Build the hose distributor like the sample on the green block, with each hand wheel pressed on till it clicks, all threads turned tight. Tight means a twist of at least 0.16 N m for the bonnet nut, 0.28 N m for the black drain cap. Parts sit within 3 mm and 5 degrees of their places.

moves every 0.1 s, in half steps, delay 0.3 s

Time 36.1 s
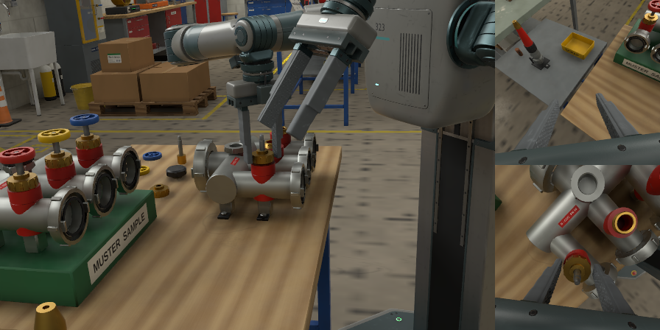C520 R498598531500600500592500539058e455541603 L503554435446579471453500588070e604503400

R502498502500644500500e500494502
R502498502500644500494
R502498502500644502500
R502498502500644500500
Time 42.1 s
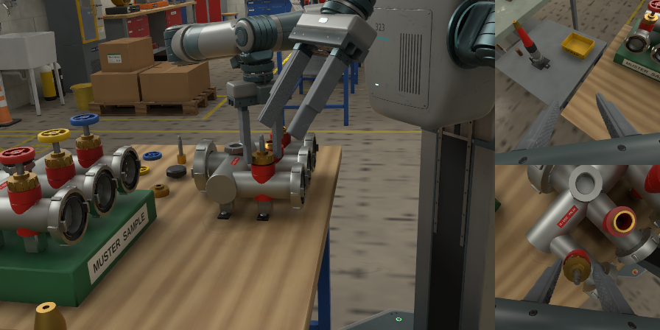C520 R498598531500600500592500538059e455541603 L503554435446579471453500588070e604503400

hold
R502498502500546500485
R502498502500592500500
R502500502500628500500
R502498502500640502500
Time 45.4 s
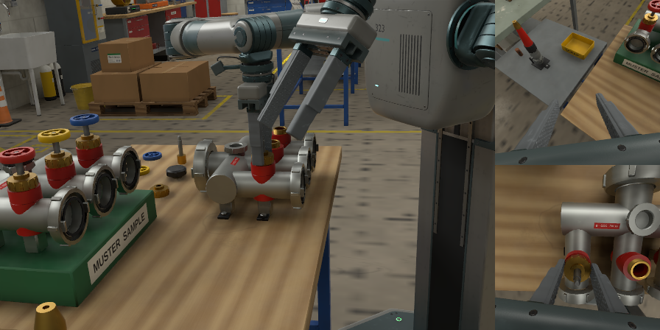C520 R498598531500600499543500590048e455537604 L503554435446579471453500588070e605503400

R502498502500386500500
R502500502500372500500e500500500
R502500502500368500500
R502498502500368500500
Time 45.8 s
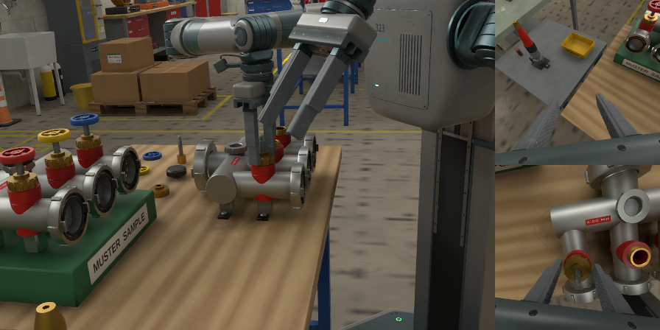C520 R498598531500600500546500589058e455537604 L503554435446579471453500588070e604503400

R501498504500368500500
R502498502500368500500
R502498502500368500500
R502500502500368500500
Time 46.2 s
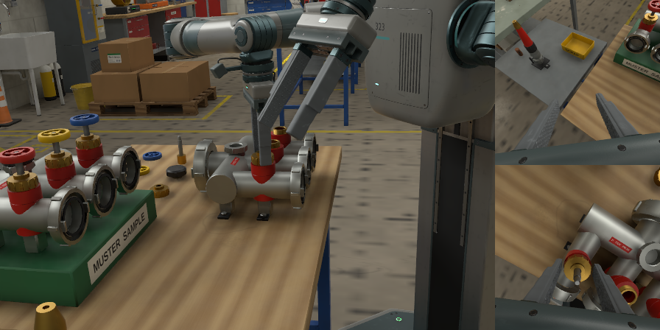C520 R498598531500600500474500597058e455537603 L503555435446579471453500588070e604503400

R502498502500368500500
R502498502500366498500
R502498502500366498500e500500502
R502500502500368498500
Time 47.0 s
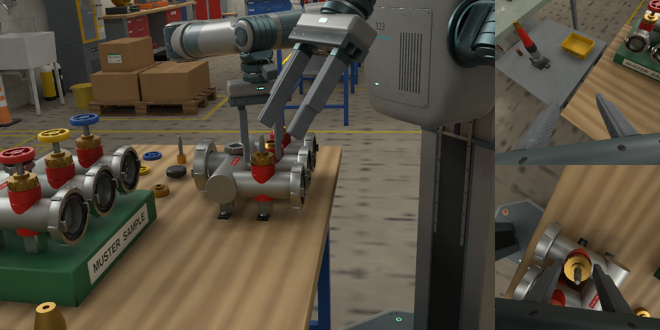C520 R498598531500600500402500478058e455539603 L503554435446579471453500588070e604503400

R500498502500410500500
R502498502500450500500
hold
R502498502500496500485
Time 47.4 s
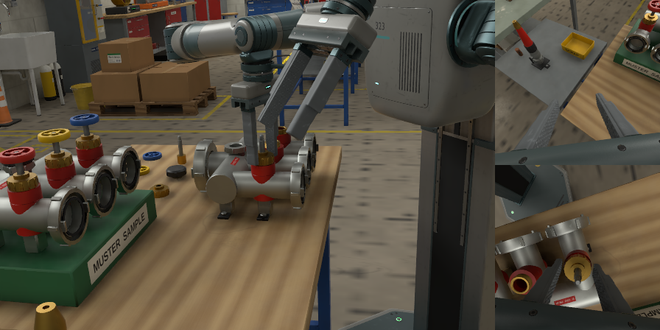C520 R498598531500600500444500417058e455540603 L503554435446579471453500588070e604503400

hold
hold
hold
hold
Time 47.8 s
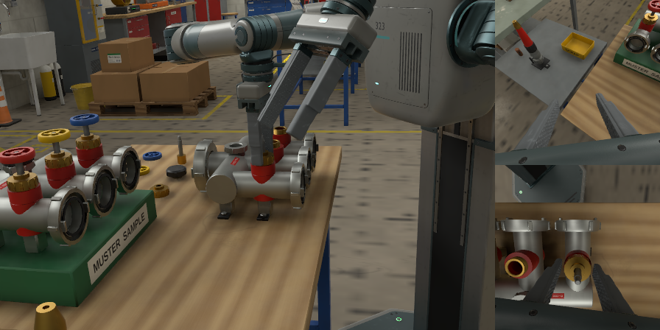C520 R498598531500600500464500407056e455540603 L503554435446579471453500588070e604503400

R501500504500500500493
R501500504500500500504
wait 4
R502500502500544500500
R502500502500588500500e500494500
R502500502500624500500
R501500504500634500500
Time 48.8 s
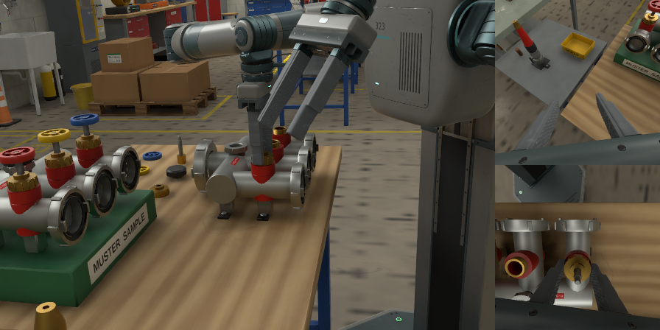C520 R498598531500600500463500407048e455540603 L503554435446579471453500588070e604503400

R501498504500638500500
R501498504500638500500
R501498504500638500500e500494502
R501498504500638502500
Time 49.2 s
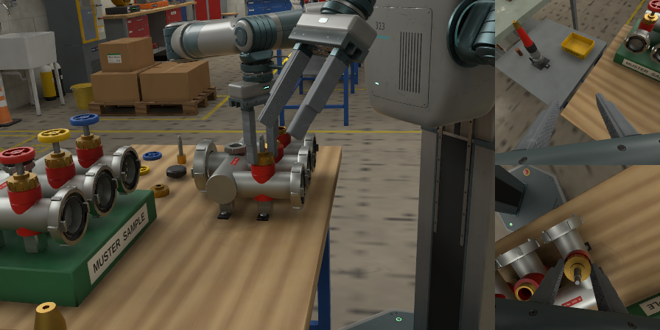C520 R498598531500600500418500442048e455539603 L503554435446579471453500588070e604503400

R501498504500640502500
R501498504502638500500
R502498502500624500500
R500498502500610500500
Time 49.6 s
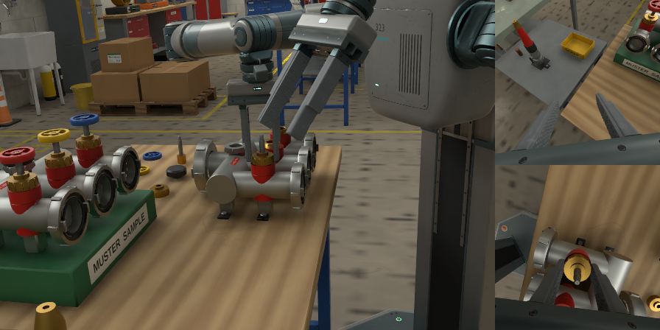C520 R498598531500600500402500518048e455539603 L503555435446579471453500588070e605504400

R500498502500600502500
R500498502500592502500
R500498502500564500500
hold
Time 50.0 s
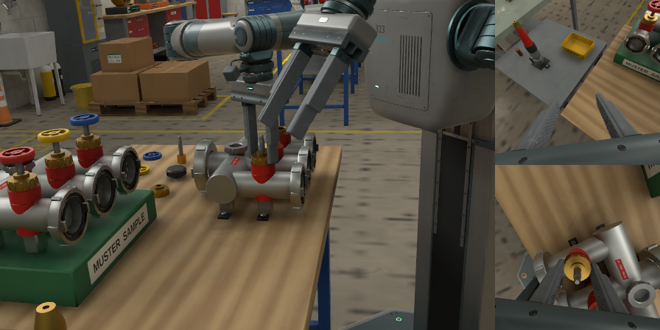C520 R498598531500600500438500578049e455538603 L503554435446579471453500588070e605504400

hold
R501498504500506500500
hold
hold
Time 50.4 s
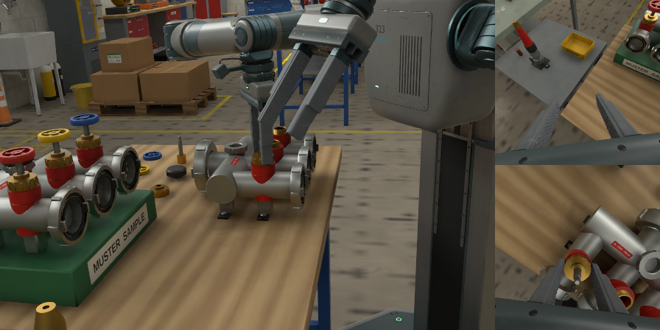C520 R498598531500600500473500596049e455538603 L503554435446579471453500588070e605504400

hold
R502498502500536500500
R502498502500570500500
R502498502500598500500e500492502
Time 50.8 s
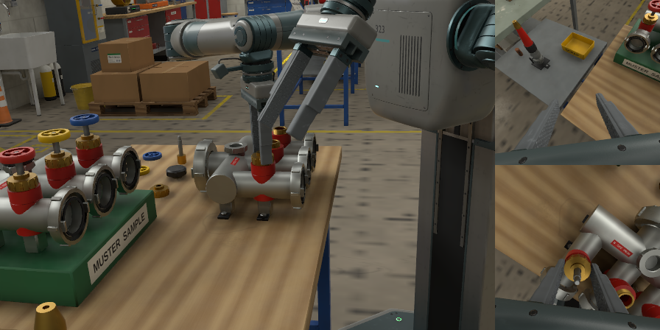C520 R498598531500600500475500597048e455538604 L503555435446579471453500588070e605504400

R502498502502606500500
R499498504502610502500
R501498504502604500500
R501500504500576500500
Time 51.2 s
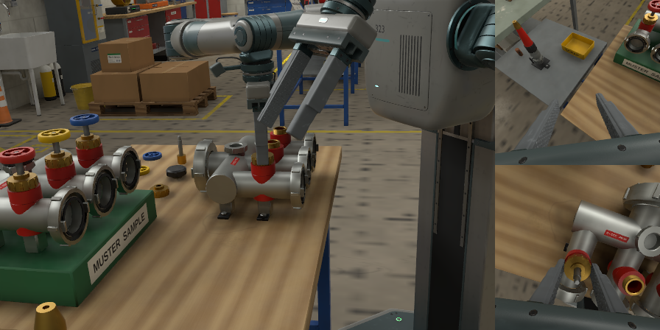C520 R498598531500600500512500599049e455538604 L503554435446579471453500588070e605504400

R502500502500536500510
R502500502500474500500
R502498502500420500500
R502498502500384500500
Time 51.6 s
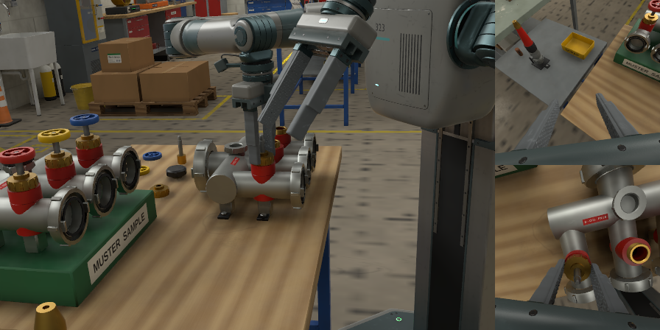C520 R498598531500600500560500580054e455537604 L503555435446579471453500588070e604503400

R502498502500370500500e500500500
R502498502500366500500
R502498502500366500500
R502498502500366500500
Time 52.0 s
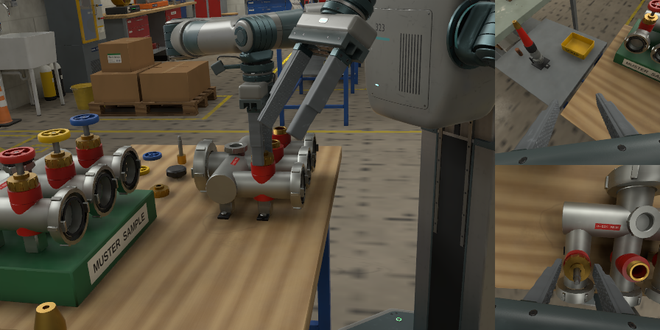C520 R498598531500600500521500598059e455537603 L503554435446579471453500588070e604503400

R500498502500366500500
R500498502500366500500
R502500502500366498500
R502500502500366498500e500502502
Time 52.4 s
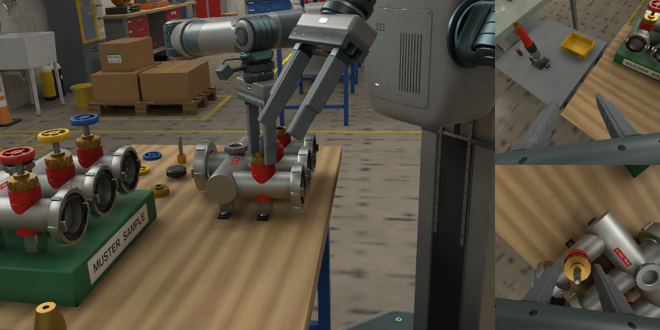C520 R498598531500600500447500585059e455538603 L503554435446579471453500588070e604503400

R502498502500364498500
R502498502498364500500
R502498502498366500500
R502498502498366500500
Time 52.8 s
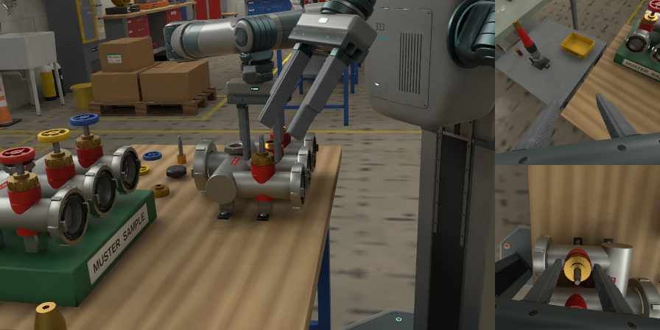C520 R498598531500600501403500524059e455539603 L503554435446579471453500588070e604503400

R502498502500366500500
R502498502500366500500
R502500502500366500500e500502500
R500500502500366500500
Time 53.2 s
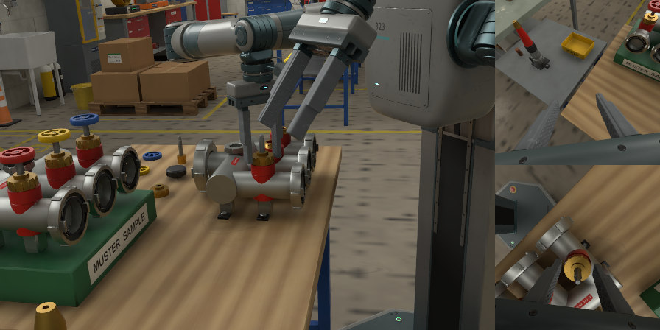C520 R498598531500600500414500449059e455539603 L503554435446579471453500588070e604503400

R500498502500364500500
R502498502500364500500
R502498502500366500500
R502500502500366500500
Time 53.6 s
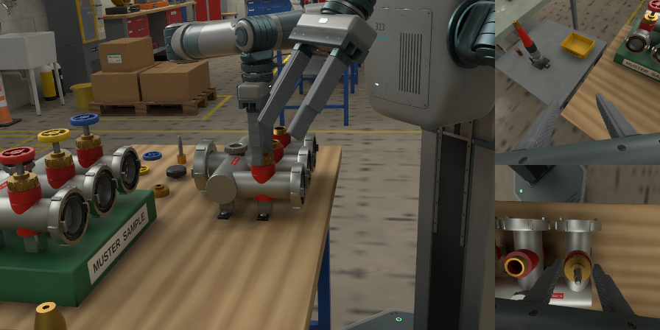C520 R498598531500600500475500403059e455540603 L503554435446579471453500588070e604503400

R502498502500366500500e500500500
R502498502500366500500
R502498502500372500500
R501498504500408500500
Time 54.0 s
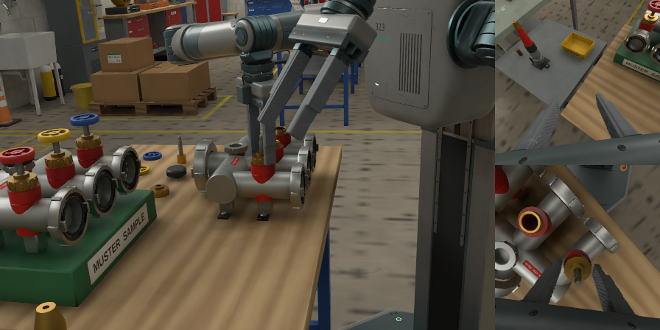C520 R498598531500600500550500413059e455541603 L503554435446579471453500588070e604503400

R499500504500450500500
hold
R500500502500496500484
R502498502
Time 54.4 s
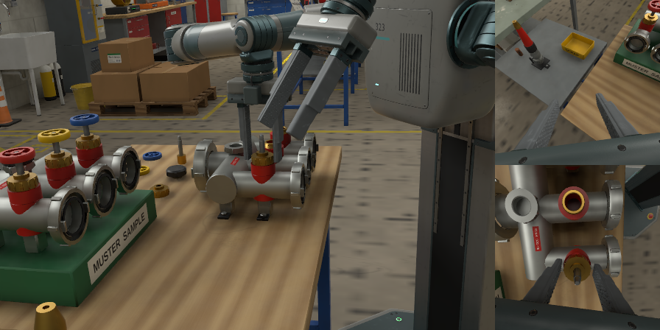C520 R498598531500600500592500462059e455541603 L503554435446579471453500588070e604503400

hold
hold
R502498502500500500494
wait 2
R502498502500544500500
R502498502500588500500
R502498502500626500500
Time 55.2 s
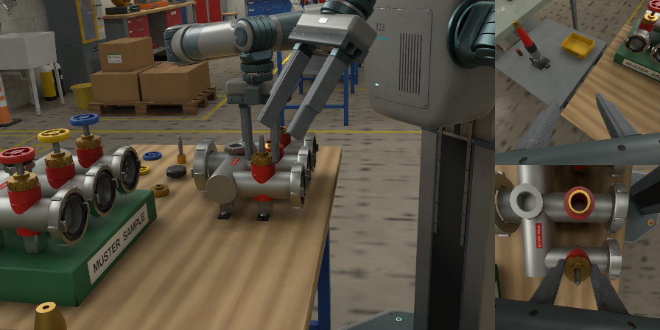C520 R498598531500600500594500466048e455541603 L503554435446579471453500588070e604503400

R500498502500638500500e500494502
R500498502500638500500
R500498502502640500500
R502498502500640500500
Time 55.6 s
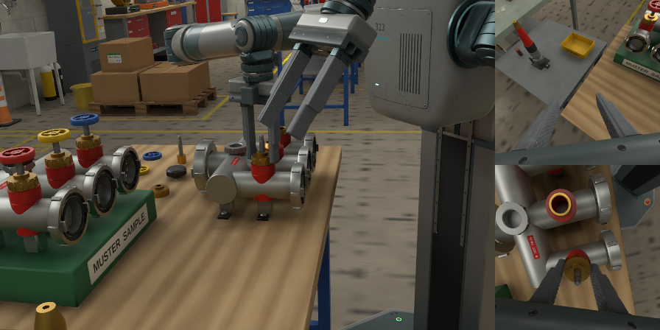C520 R498598531500600500575500434048e455541603 L503554435446579471453500588070e604503400

R502498502500642502500
R502498502500640502500
R501498504502640502504
R501498504500640500500e499492504
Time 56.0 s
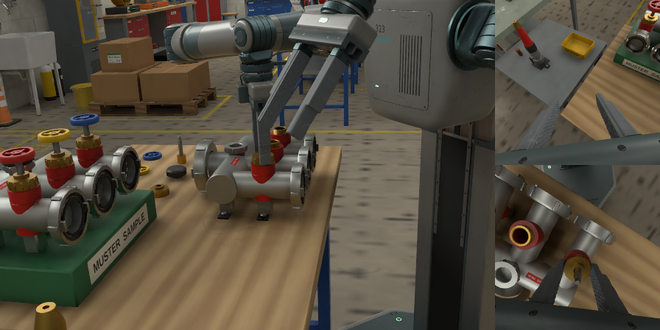C520 R498598531500600500506500400048e455540603 L503554435446579471453500588070e605504400

R501498504500640500500
R502498502500640500500
R502498502500640500500
R502498502500640500500
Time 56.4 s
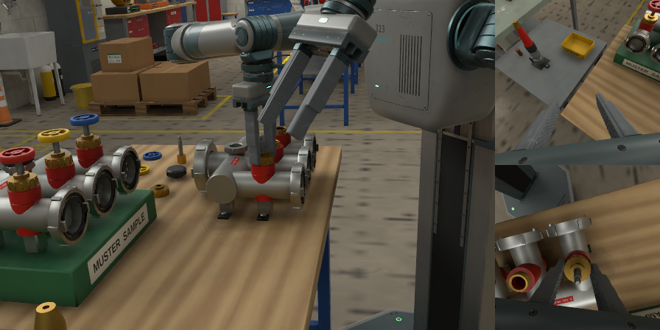C520 R498598531500600500433500426048e455540603 L503554435446579471453500588070e604503400

R502498502500640500500
R502500502500640500500
R502500502500640502500
R502500502500640502500e500494500
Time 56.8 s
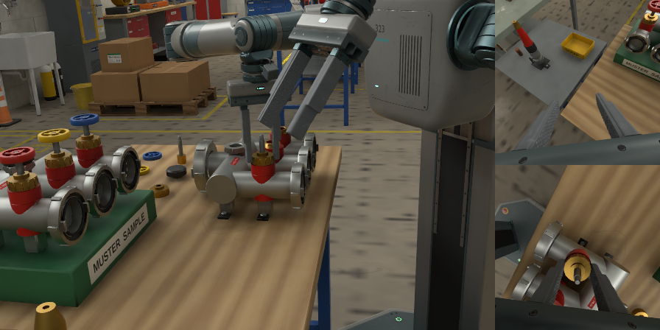C520 R498598531500600500400500495048e455539603 L503554435446579471453500588070e604504400

R500498502500638502500
R500498502500624500500
R500498502500610500500
R500498502500600500500
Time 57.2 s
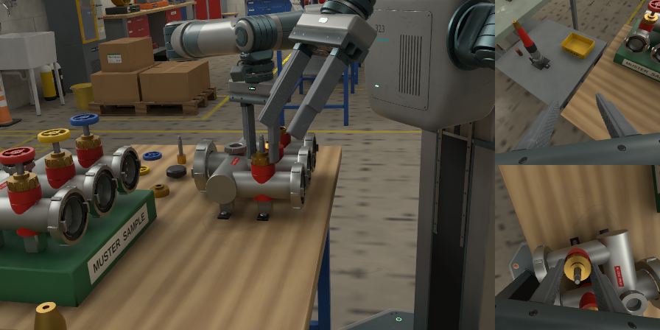C520 R498598531500600500426500568048e455538603 L503554435446579471453500588070e605503400

R502498502500592500500
R499498504502564502500
R502498502500536500500
hold
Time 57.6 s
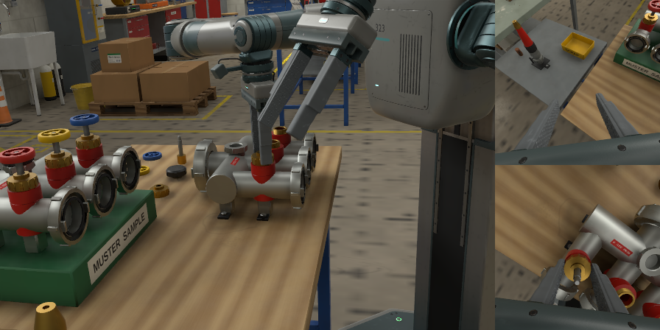C520 R498598531501600500484500599048e455538604 L503554435446579471453500588070e604503400

R502498502500506500500
hold
hold
R501498504500502500516
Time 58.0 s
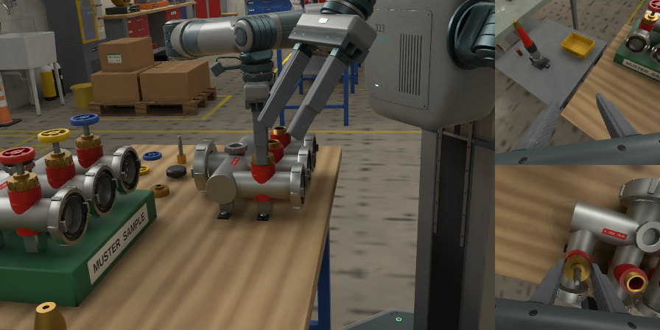C520 R498598531500600500511500599049e455538604 L503555435446579471453500588070e604503400

hold
hold
hold
hold
hold
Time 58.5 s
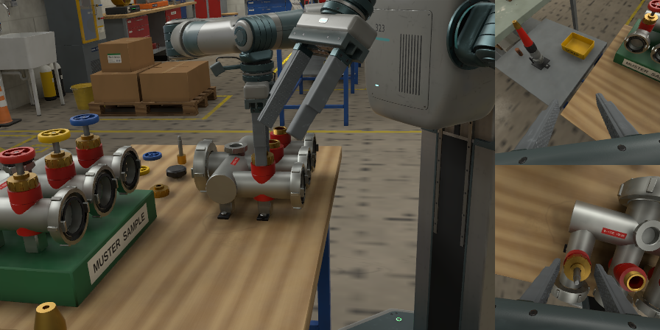C520 R498598531500600500512500599064e455538604 L503554435446579471453500588070e604503400

R502482502
R502462502
R500432500
R500414502e502438498
R496410510
R490418523500498502500
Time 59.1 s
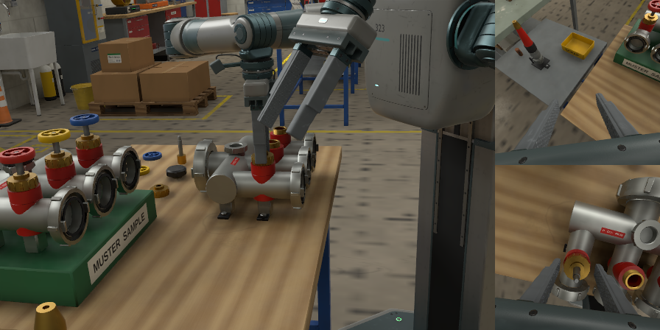C520 R498596531500600500512500599064e455536604 L503554435446579471453500588070e604503400

R473434550499496504500
R456446580497494506481
R442462604496490511500
R433474616493486515500
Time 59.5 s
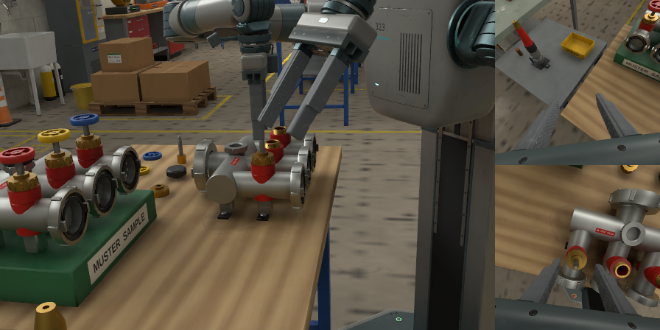C520 R497582532500600500512500599064e455526605 L503555435446579471453500588070e604503400

R431484620493482519500
R429492620494480521500
R429498620494480523500
R427504619494480523500e561524663
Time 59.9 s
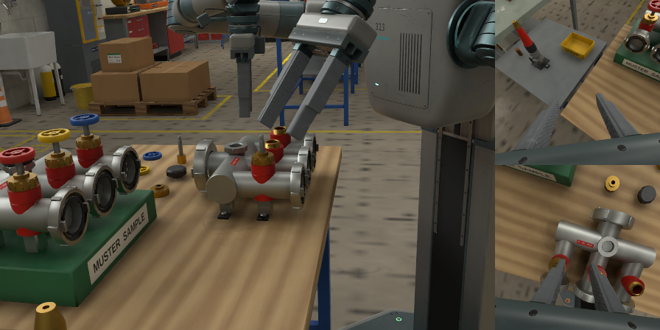C520 R488574547495600497507503600045e456523623 L503554435446579472453500588070e604503400

R429508620496480526500e573524665
R429510620496480526500
R429514620496480526500
R429518618496480526500
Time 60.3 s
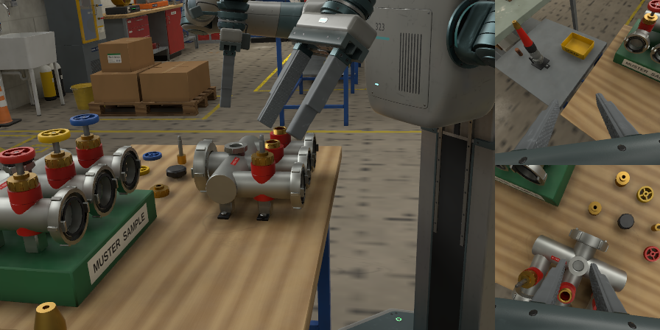C520 R476574566483598491495508600045e463526651 L503554435446579472453500588070e604503400

R429524618498480526500
R430526616497482528500
R430532614499482528500
R432538612499482528500
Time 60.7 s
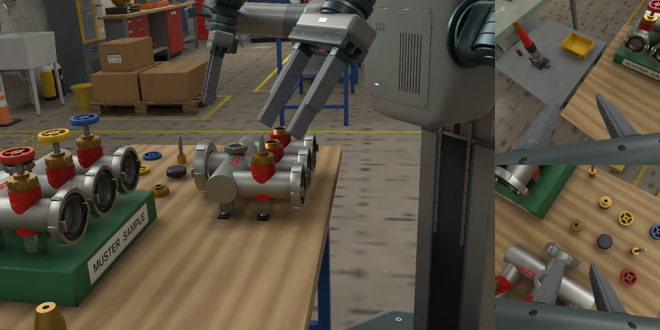C520 R464576586470594486482509598045e480531678 L503554436446579472453500588070e604503400

R434546611499482528500
R437554607500482526500e628492571
R442566600500484524500e609492551
R451576587501488520500e581494534
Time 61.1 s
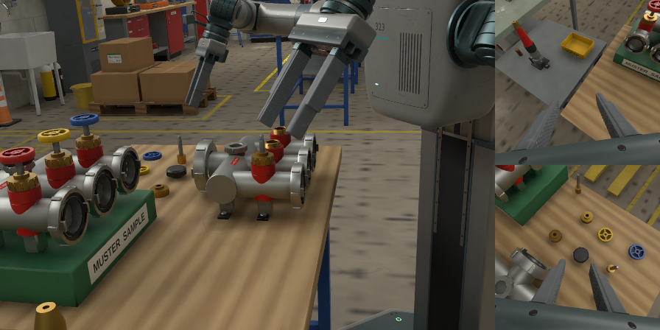C520 R452582605458589481470507595045e503534699 L503554436446579471453500588070e604503400

R462580567500492514500e555496524
R474576544500494510500
R488562524
R496546511
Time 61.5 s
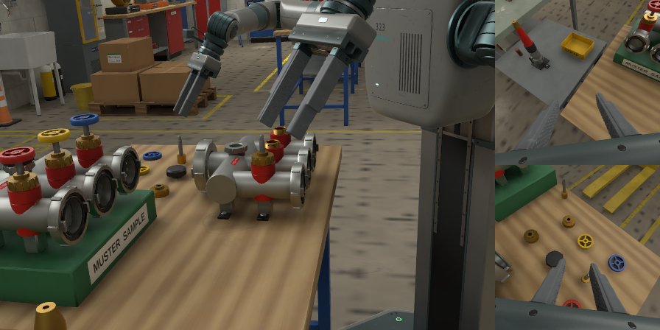C520 R441592622448582476461502592045e523533709 L503554436446579471453500588070e604503400

R501526504
hold
hold
hold
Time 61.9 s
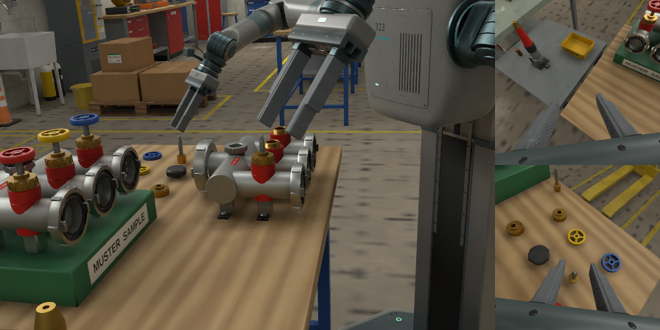C520 R438604628446580475458500591045e526533710 L502554436446579471453500588070e604503400

hold
hold
hold
R501496496
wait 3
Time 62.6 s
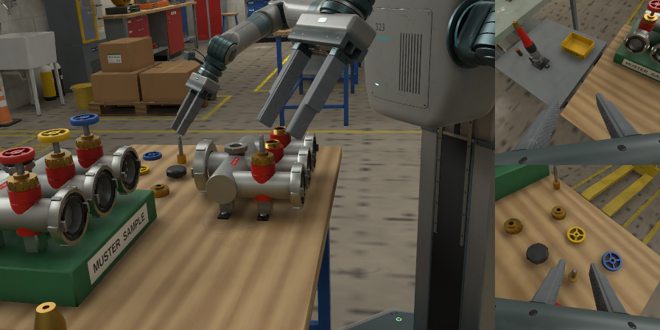C520 R438606628446580475458500591045e526533710 L503554436446579471453500588070e604503400

hold
R501512496
R499528496
R499544496
R500552498
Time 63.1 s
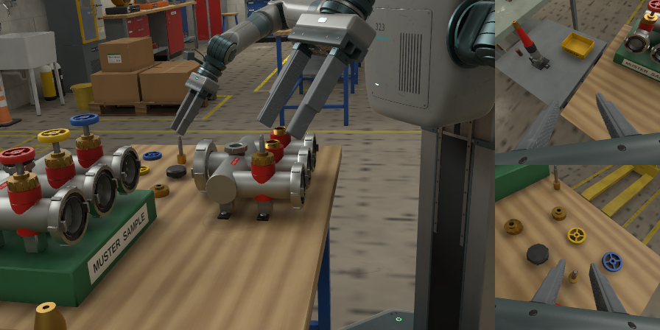C520 R438605628446580475458500591045e525533710 L503554436446579471453500588070e604503400

R502548498
R504538501
R504526501
R502518500
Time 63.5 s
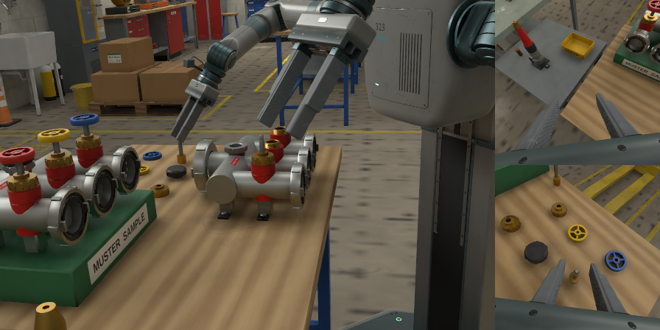C520 R437612627446580475458500591045e523534709 L503554436446579471453500588070e604503400

hold
hold
hold
R502498498500500500460
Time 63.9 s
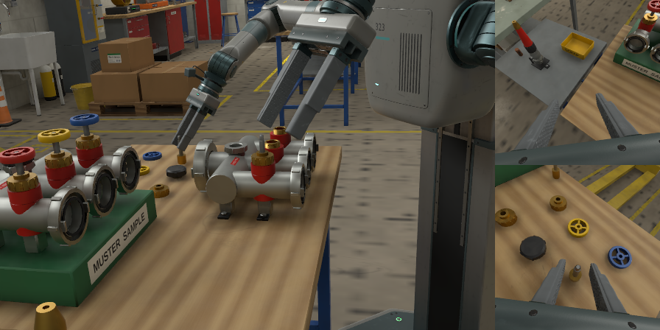C520 R437617627446580475458500591045e521534709 L503554436446579471453500588070e604503400

R504498499500500500460
R502498498500500500473
hold
hold
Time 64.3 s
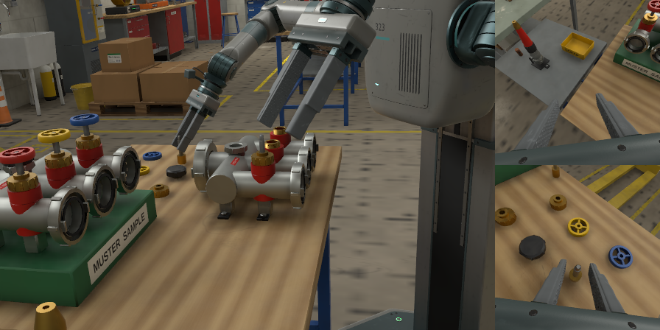C520 R437618627446580475458500591027e521534708 L503554436446579471453500588070e604503400

hold
R502482500
R502464500
R502436500
R504418499
R504412499
